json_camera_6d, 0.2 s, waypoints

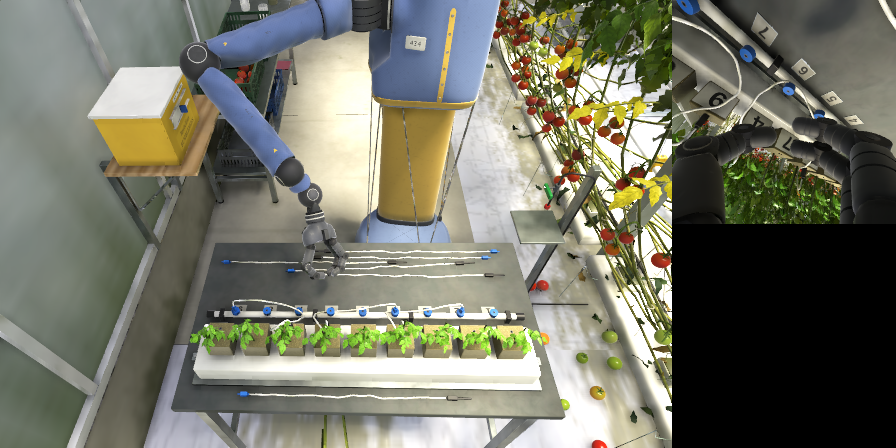R -26 167 1317, 20 97 9, 81 -22 54, 17, tips 0 -20 158, 15 19 160, -15 19 160. Base. Camera 2056, -4 -64 -77
{"arm": {"position": [-0.026, 0.167, 1.317], "rotation": [-0.543, 0.036, 0.839, 0.815, -0.220, 0.537], "gripper": 0.017, "thumb": [0.000, -0.020, 0.158], "index": [0.015, 0.019, 0.160], "middle": [-0.015, 0.019, 0.160]}, "base": [0.000, 0.000, 0.000]}

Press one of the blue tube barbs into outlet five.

{"arm": {"position": [-0.028, 0.158, 1.333], "rotation": [-0.654, -0.036, 0.756, 0.735, -0.269, 0.623], "gripper": 0.017, "thumb": [0.000, -0.021, 0.159], "index": [0.015, 0.019, 0.160], "middle": [-0.015, 0.019, 0.160]}, "base": [0.000, 0.000, 0.000]}
